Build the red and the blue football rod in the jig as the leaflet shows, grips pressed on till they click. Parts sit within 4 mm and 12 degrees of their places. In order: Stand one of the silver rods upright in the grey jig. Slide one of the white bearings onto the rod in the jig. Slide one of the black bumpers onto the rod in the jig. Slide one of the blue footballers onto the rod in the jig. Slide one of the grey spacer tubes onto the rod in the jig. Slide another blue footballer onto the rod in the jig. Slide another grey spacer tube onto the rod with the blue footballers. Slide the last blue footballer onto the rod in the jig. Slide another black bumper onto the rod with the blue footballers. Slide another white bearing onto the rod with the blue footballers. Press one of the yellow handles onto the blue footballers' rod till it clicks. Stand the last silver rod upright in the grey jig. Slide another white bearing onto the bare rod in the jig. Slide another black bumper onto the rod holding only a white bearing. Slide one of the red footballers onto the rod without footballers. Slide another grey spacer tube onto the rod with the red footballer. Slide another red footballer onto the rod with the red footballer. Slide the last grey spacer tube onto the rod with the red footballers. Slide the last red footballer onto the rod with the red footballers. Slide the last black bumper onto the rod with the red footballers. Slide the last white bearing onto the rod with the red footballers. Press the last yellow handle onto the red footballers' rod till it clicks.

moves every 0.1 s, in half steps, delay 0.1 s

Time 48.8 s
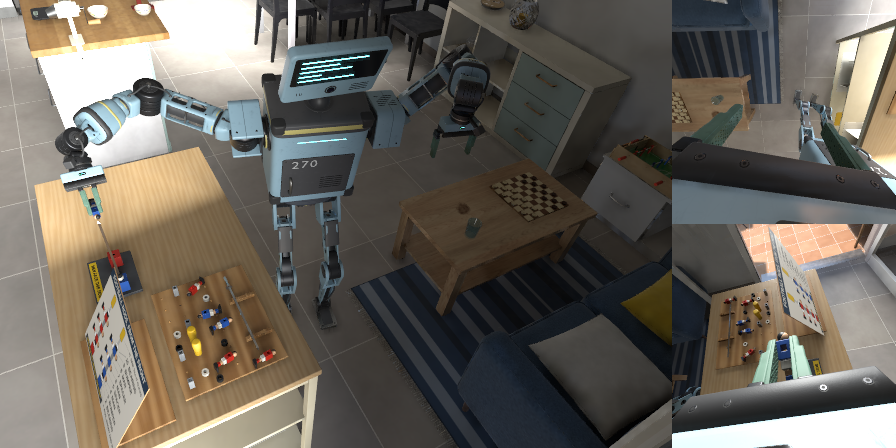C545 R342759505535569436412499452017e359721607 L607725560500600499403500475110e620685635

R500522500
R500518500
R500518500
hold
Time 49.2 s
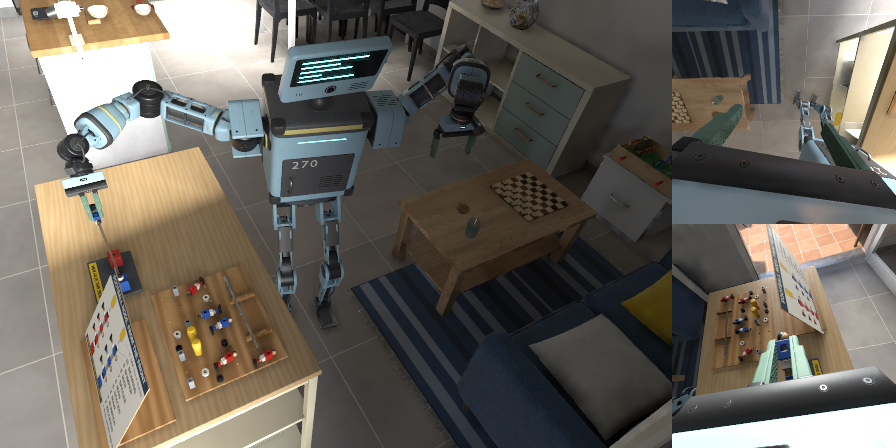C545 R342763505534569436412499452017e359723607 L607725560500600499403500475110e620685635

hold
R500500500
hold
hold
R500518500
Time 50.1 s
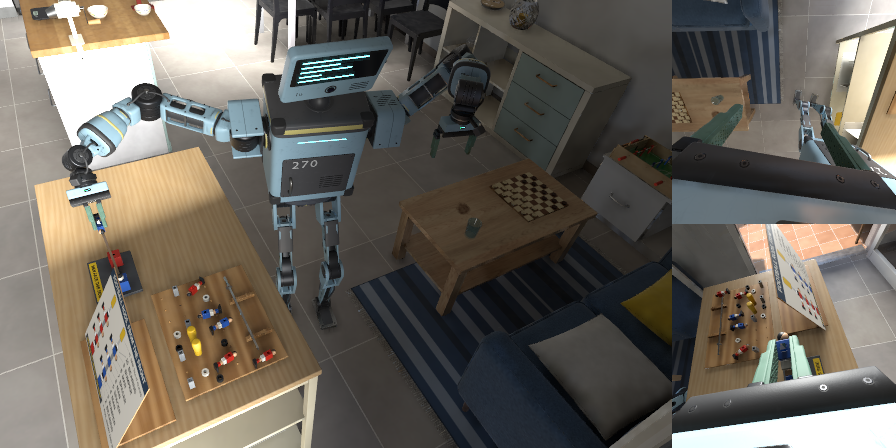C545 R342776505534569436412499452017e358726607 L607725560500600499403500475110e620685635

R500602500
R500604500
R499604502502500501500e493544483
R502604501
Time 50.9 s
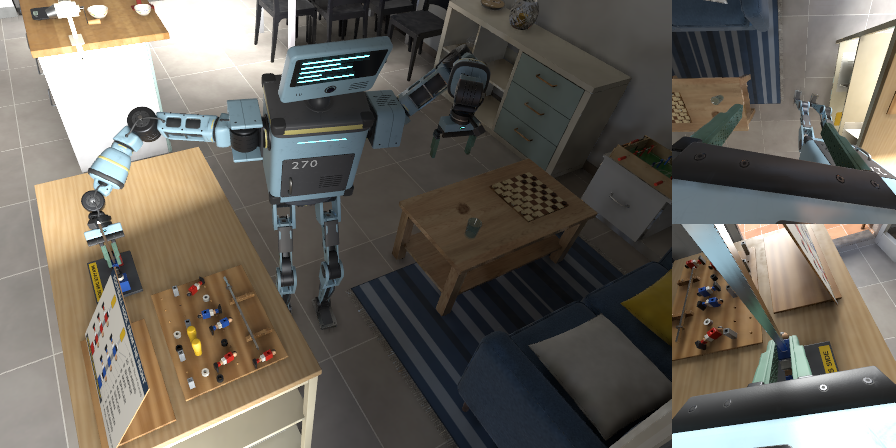C545 R342819505535569437413500452017e355742598 L607725560500600499403500475110e620685635

R500530500
R500514500
R500504500500500500512
hold
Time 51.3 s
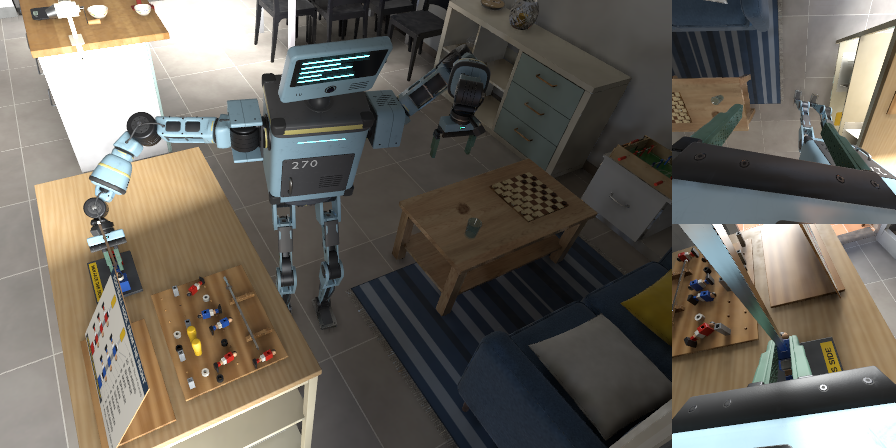C545 R342825505535569437412500452017e355745595 L607725560500600499403500475110e620685635

hold
hold
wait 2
R493490514
R483480529
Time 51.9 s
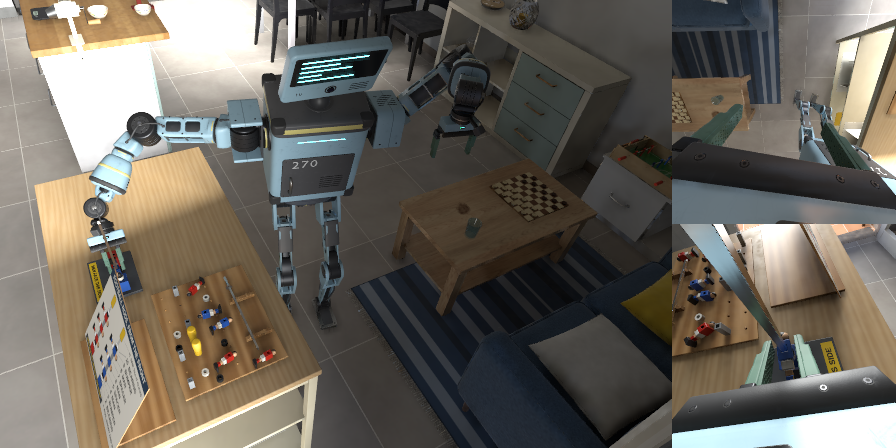C545 R342824505535569437413500451029e355745595 L607725560500600499403500475110e620685635

R475470545
R474464552
R480466548
R497470537
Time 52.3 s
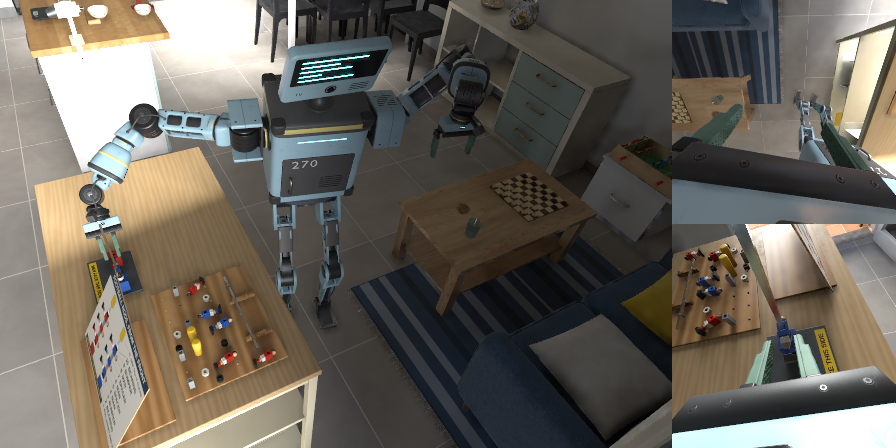C545 R336818515535569437412499452029e356742603 L607725560500600499403500475110e620685635

R526482520
R554494500500502500500
R579504482
R597510468500502500500
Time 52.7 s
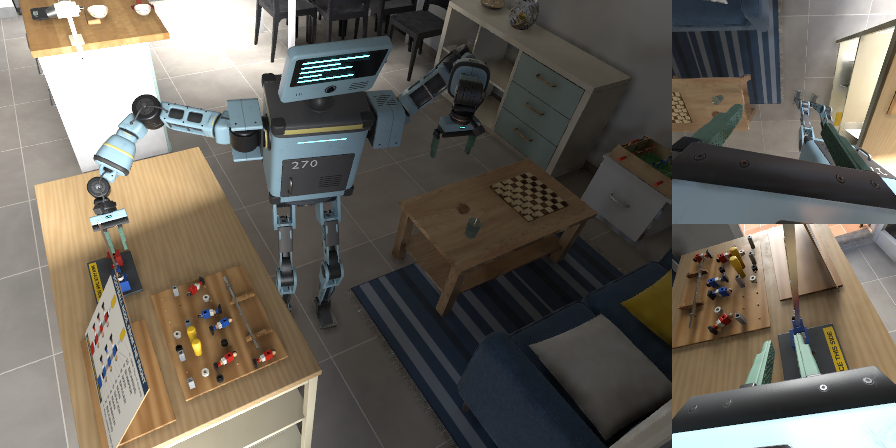C545 R342814519534569436412499452029e357737610 L607725560500600499403500475110e620685635

R604516459
R605522457500502500500
R604526454500504500500
R600530457
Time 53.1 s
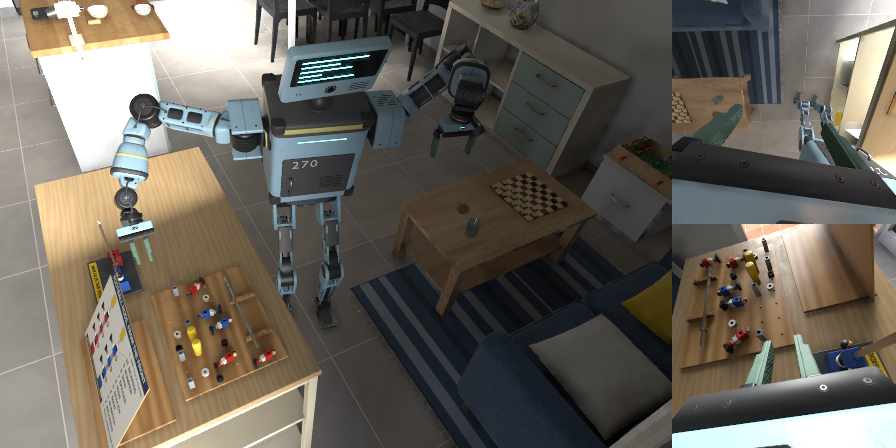C545 R367818509532569436411499454029e357734606 L607725560500600499403500475110e620685635

R591534461
R574538468500502500500
R548536480
R523528489
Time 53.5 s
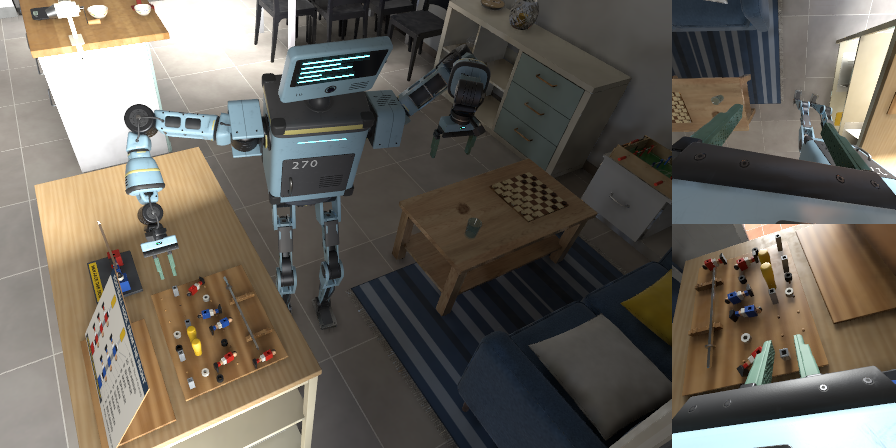C545 R384825502531569435411499455029e356735592 L607725560500600499403500475110e620685635

R509516496
hold
hold
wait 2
R497518501
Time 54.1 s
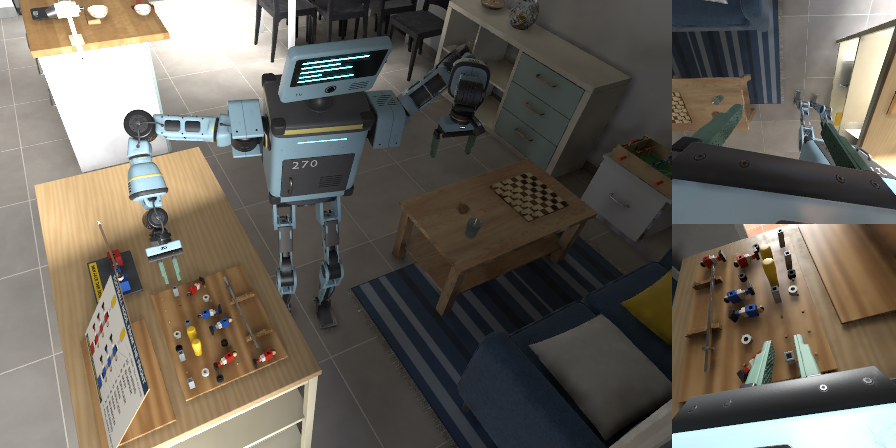C545 R387829500531569435410499456029e356738589 L607725560500600499403500475110e620685635

R499538502
R501546498499498497500
R501548498
R500542500500500500500
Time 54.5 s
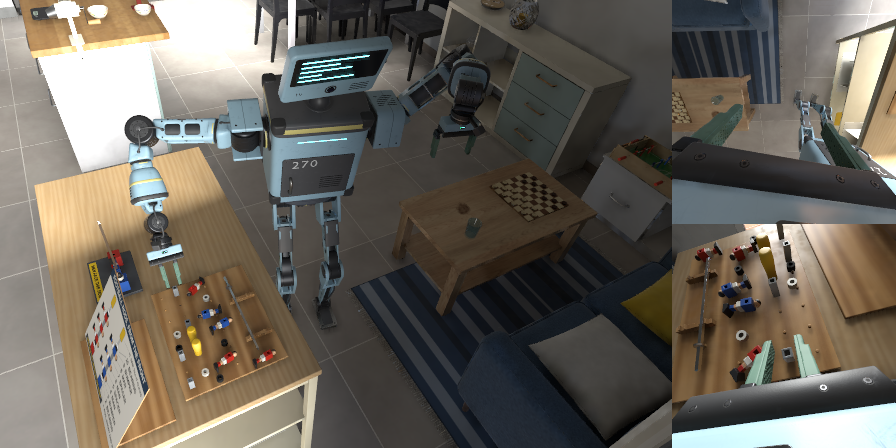C545 R387836501532569435411500455029e356744589 L607725560500600499403500475110e620685635

R499532502
R499518502
hold
hold
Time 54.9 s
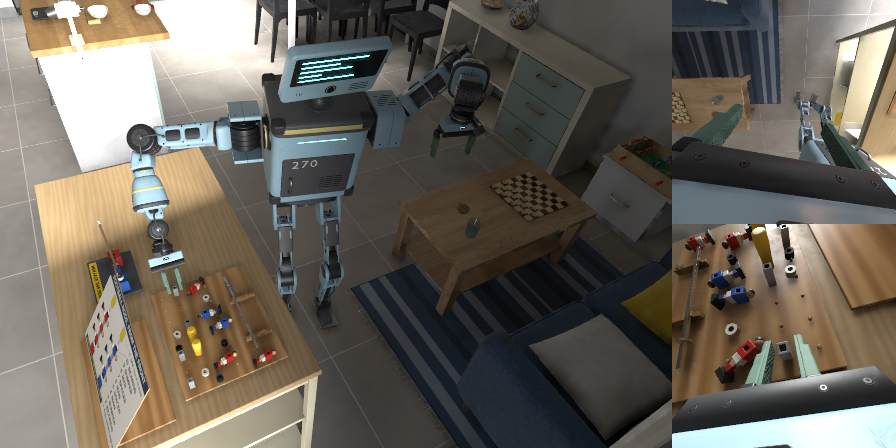C545 R388843500533569435411500455029e356751589 L607725560500600499403500475110e620685635

hold
hold
R500500500500500500471
hold
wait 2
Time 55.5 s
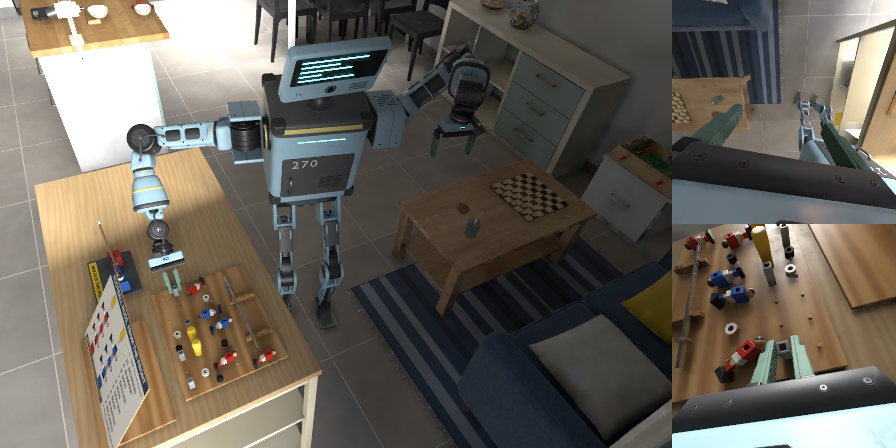C545 R387843501532569435411500455020e356751589 L607725560500600499403500475110e620685635

hold
hold
R501480503
R500458504
R495446515
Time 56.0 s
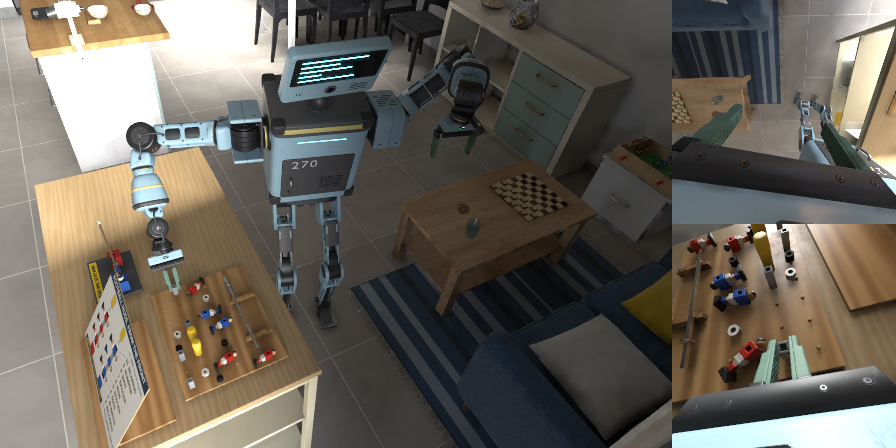C545 R387841501532569435411500455015e356749589 L607725560500600499403500475110e620685635

R488436523500498500500
R484428528
R473412536
R464398544
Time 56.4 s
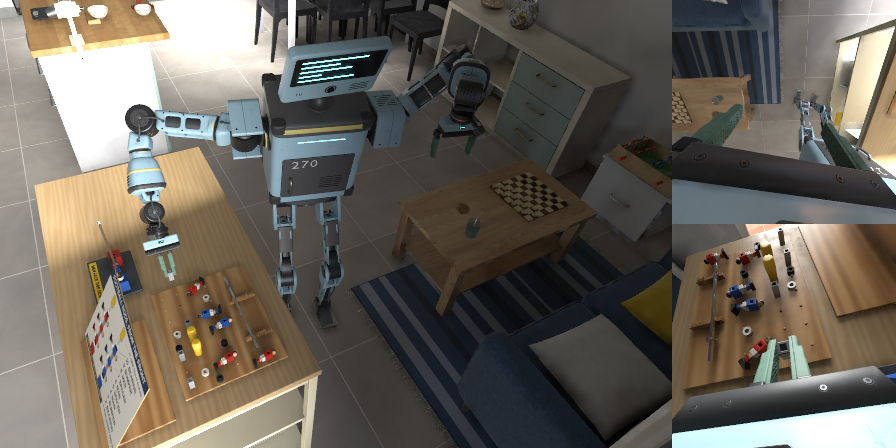C545 R384825506532569436411499455015e356737595 L607725560500600499403500475110e620685635

R457394545500498500500
R451394540e525452582
R445392533501498498500e525464574
R444392523e525468557
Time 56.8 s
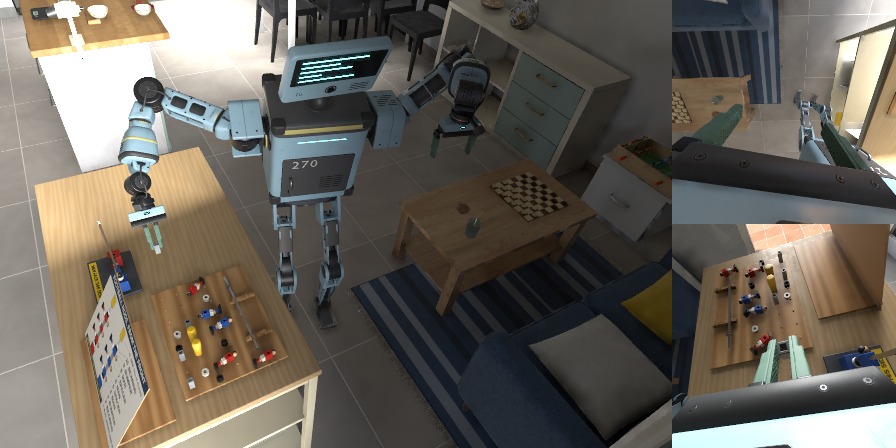C545 R374801516532570436411499454015e360722613 L607725560500600499403500475110e620685635

R440392512498498499500e520478539
R438394502e513486522
R437394488500498500500
R435398478500498500500
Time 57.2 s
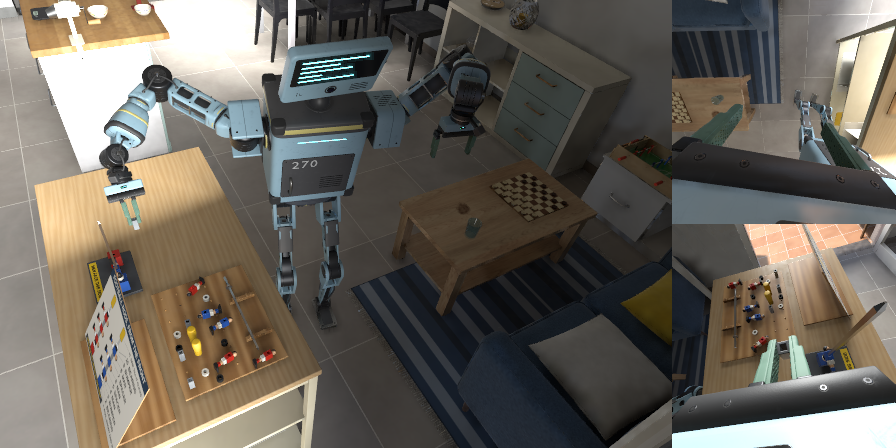C545 R362780518533569436412499453015e364716622 L607725560500600499403500475110e620686635

R435408465
R437418457
R447442455
R460470459
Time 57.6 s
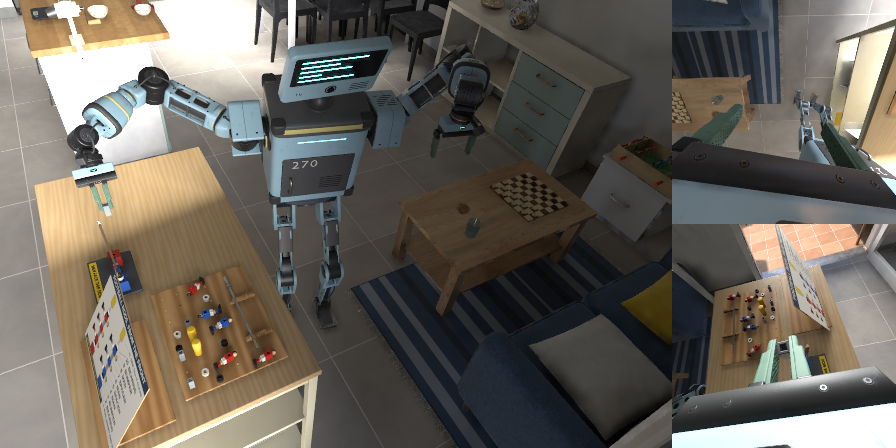C545 R346757510534570437412499452015e363714614 L607725560500600499403500475110e620685635

R476502472
R488522487
R497526496
R500522500
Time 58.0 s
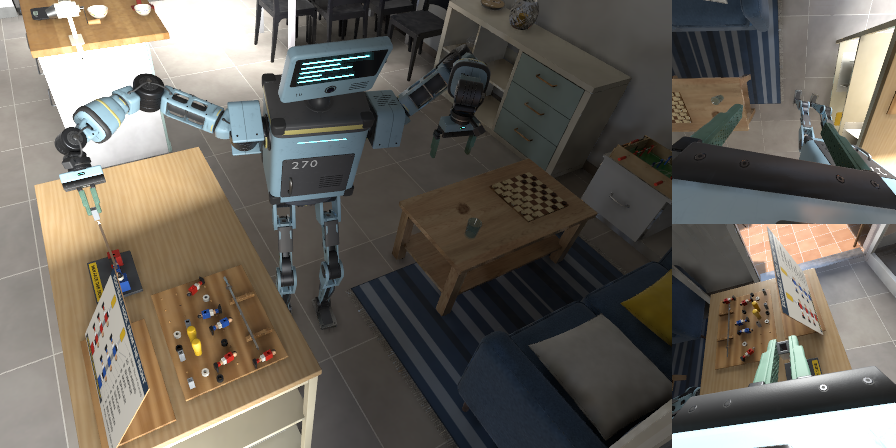C545 R341758505534569436412499452015e361716606 L607725560500600499403500475110e620685635

R500520500
R500518500
hold
hold
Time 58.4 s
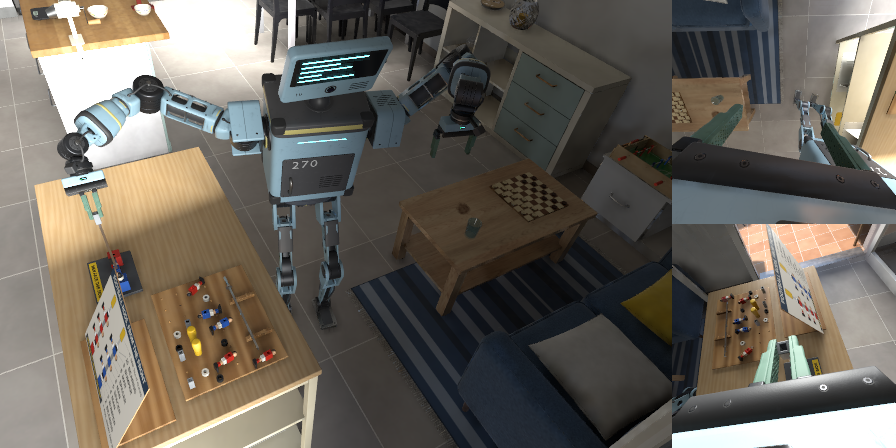C545 R342762505534569436412499452015e360718606 L607725560500600499403500475110e620685635

R500500500
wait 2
R500504500
R500520500
R500542500
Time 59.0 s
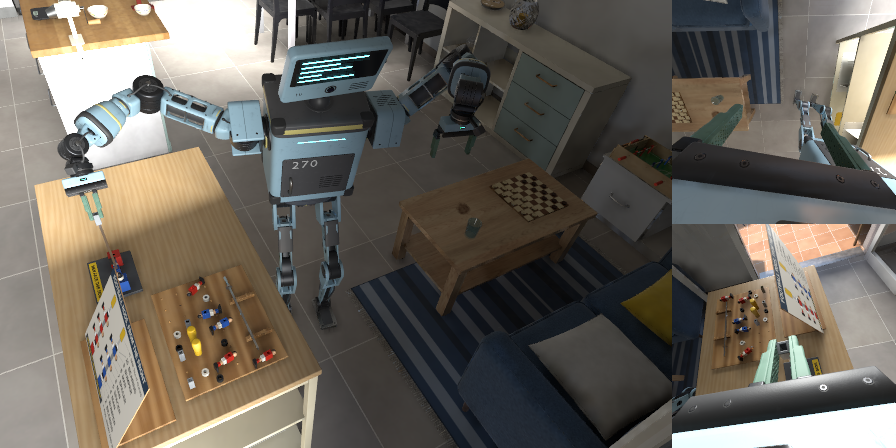C545 R341763505534569436412499452015e360718606 L607725560500600499403500475110e620685635

R500570500
R500594500
R500606500
R500610500
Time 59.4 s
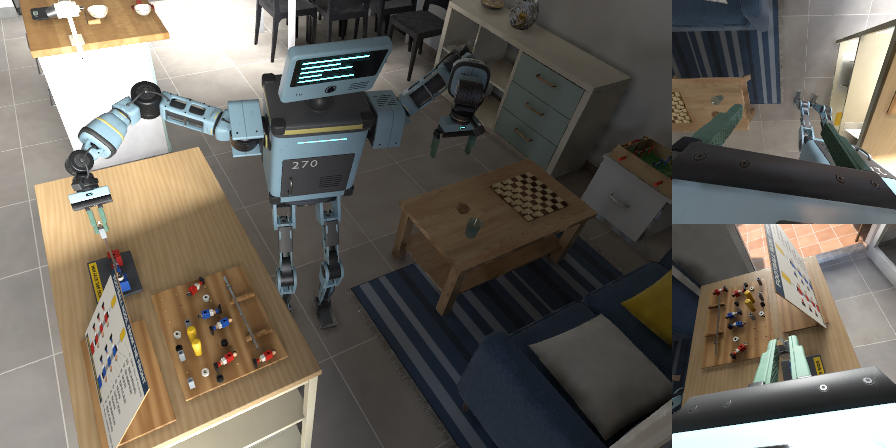C545 R342777505534569436412499452015e359723606 L607725560500600499403500475110e620685635

R500610500500500500500
R500608500
R500596500
R500580500
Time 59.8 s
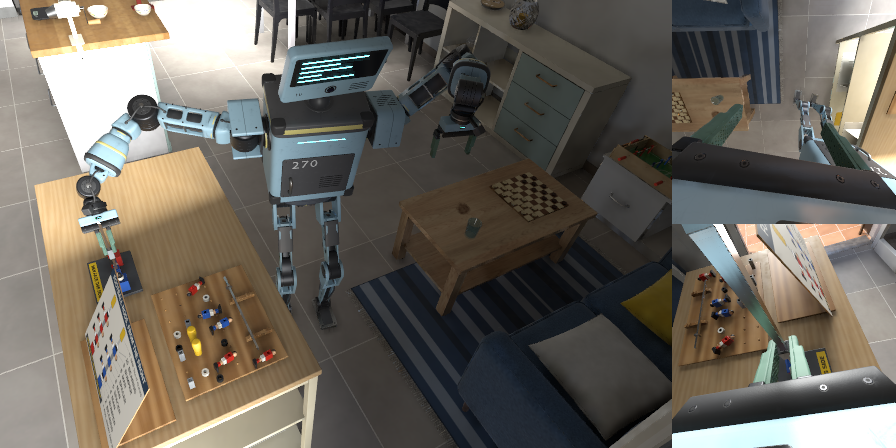C545 R342805505535569436412500452015e356732601 L607725560500600499403500475110e620685635

R500556500
R499534502
R499516502
R500504500500500500512
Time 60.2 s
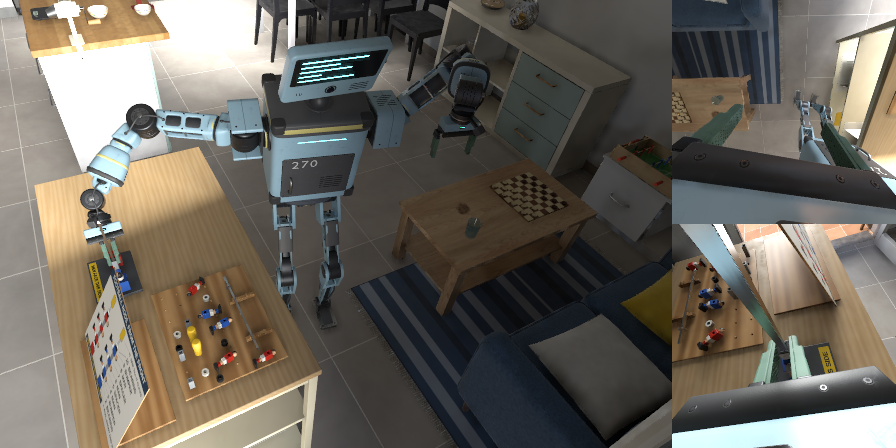C545 R342816505534569436412499452015e356738597 L607725560500600499403500475110e620685635

hold
hold
hold
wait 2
R492490516
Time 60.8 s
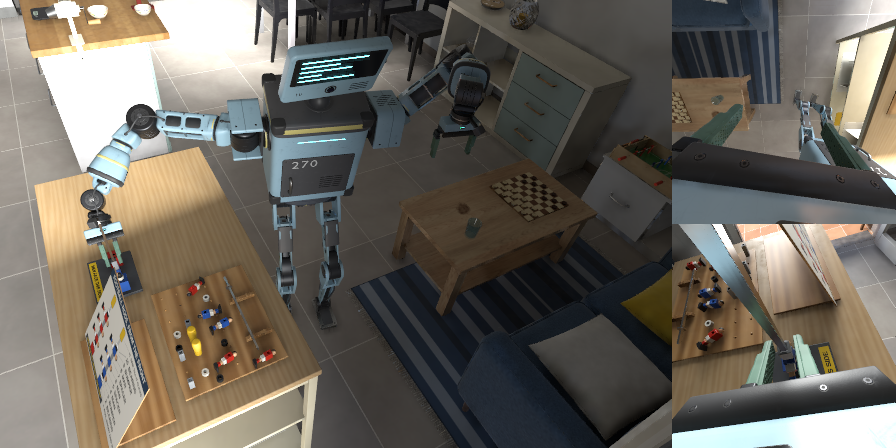C545 R342816505535569436412499452027e356738597 L607725560500600499403500475110e620685635

R483478534
R481470546500504500500
R490468551500510500500
R520478548500520500500
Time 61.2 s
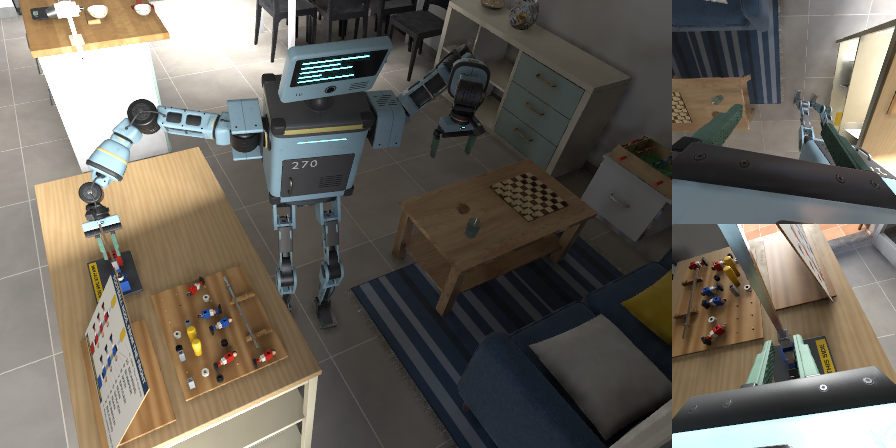C545 R339812511534569436412499453027e356735603 L607725560500600499403500475110e620685635

R553490541500528500503
R579500525500538500500
R592508509500546500500
R592512495500550500500
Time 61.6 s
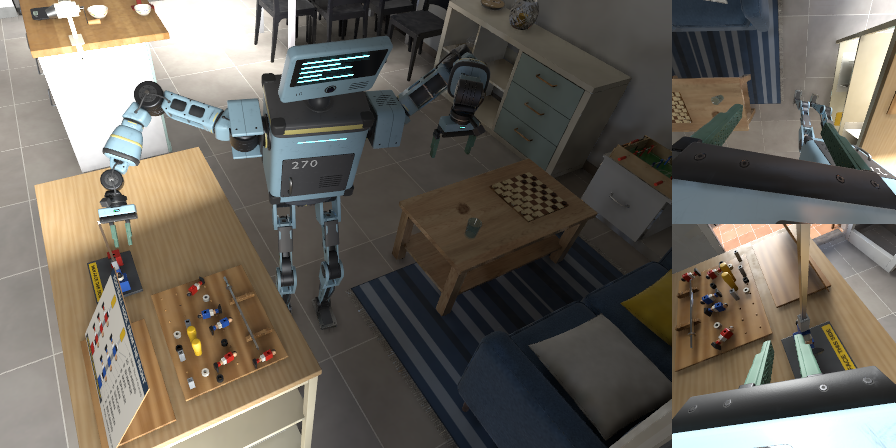C545 R346809520522569431405499469030e360725616 L607725560500600499403500475110e620685635

R586516485500550500500
R582518481498550499500
R574518475498552499500
R568518472500552500500
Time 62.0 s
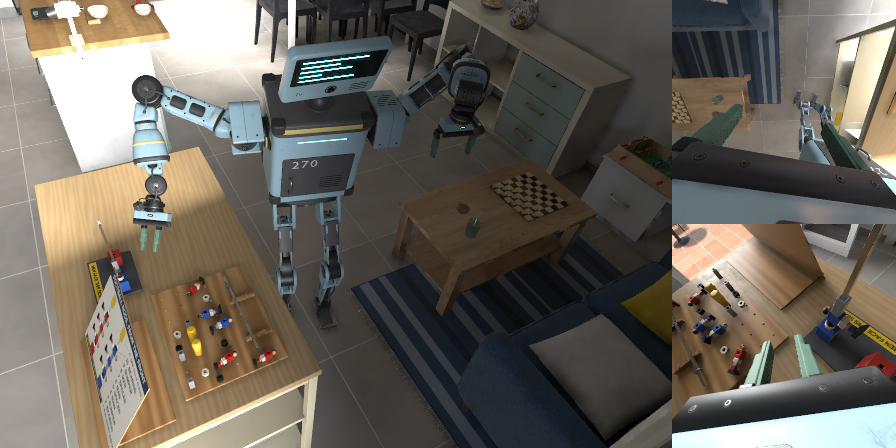C545 R368812517491569428401499511030e360718607 L607725560500600499403500475110e620685635

R567520469502552501500
R564520463501552503500
R564520458501552503500
R566520450499552502500
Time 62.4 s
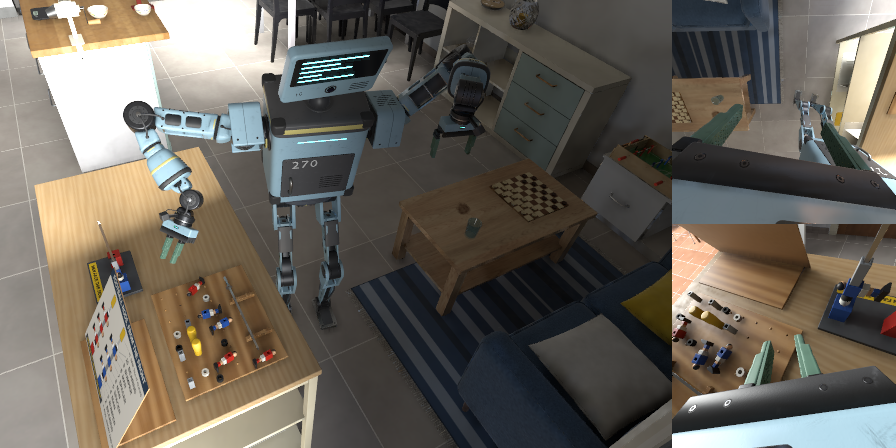C545 R383816510464569437413499549030e357733585 L607725560500600499403500475110e620685635

R567520444499554502500
R568524433499552502500
R570528424499550502500e591596374
R568532423502542501500
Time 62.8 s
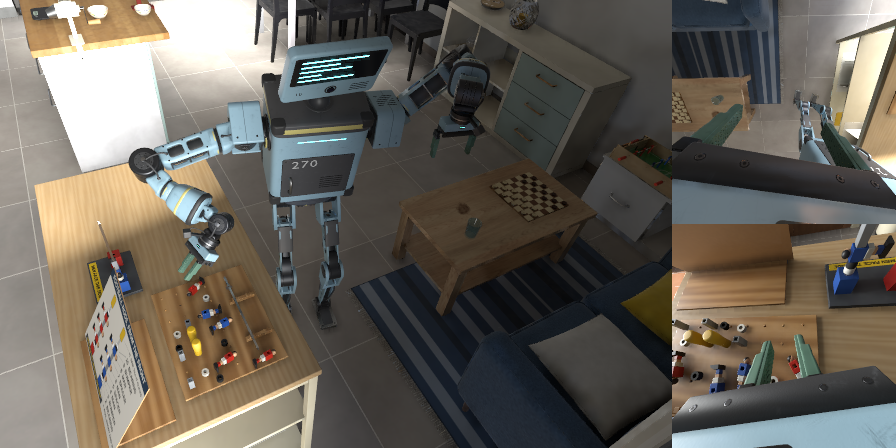C545 R398821498442568456438499579030e367759557 L607725560500600499403500475110e620685635

R560534425500528500500
R546536440500516500500
R527530460
R511522479
